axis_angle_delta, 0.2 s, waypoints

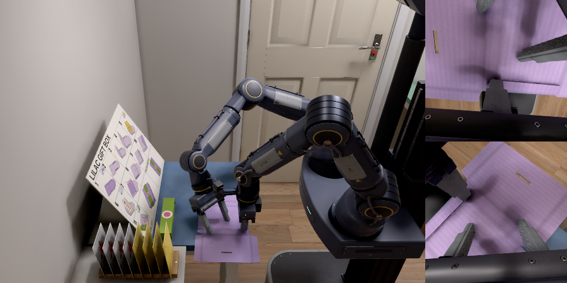R 488 122 17, -35 36 -86, 71 71 0, 69. L 404 132 17, 0 0 -100, -2 -100 0, 0. Base. Camera 531 928 880, -2 -83 -56, -100 2 1

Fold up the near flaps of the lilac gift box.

right position: -0.2 0.0 -0.4; rotation: -0.54 0.41 0.73 0.2; gripper: 7.0
left position: 0.0 0.0 0.0; rotation: 0.55 -0.82 -0.17 0.1
base: 0.0 0.0 0.0
